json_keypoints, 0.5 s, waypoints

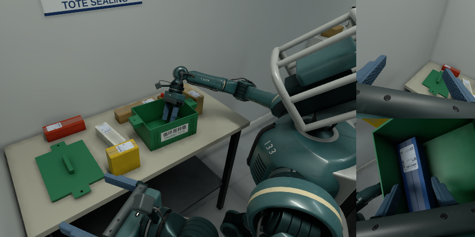R 537 -219 98, 1 56 -83, 77 -53 -34, 60. L 416 386 358, 100 0 -7, 0 -100 -4, 110. Base. Camera 169 577 763, 30 -74 -60, -92 -39 3
{"right": {"points": [535.6, -285.9, 197.7, 506.2, -198.0, 111.6, 568.0, -240.6, 84.2]}, "left": {"points": [296.3, 385.5, 366.3, 415.9, 320.8, 355.1, 416.0, 450.7, 360.8]}, "base": [0.0, 0.0, 0.000]}

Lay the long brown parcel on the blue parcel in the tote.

{"right": {"points": [547.7, -313.9, 260.1, 525.3, -230.4, 167.8, 590.5, -272.5, 148.5]}, "left": {"points": [296.2, 385.5, 366.3, 415.8, 320.9, 355.2, 415.9, 450.8, 360.8]}, "base": [0.1, 0.0, 0.000]}
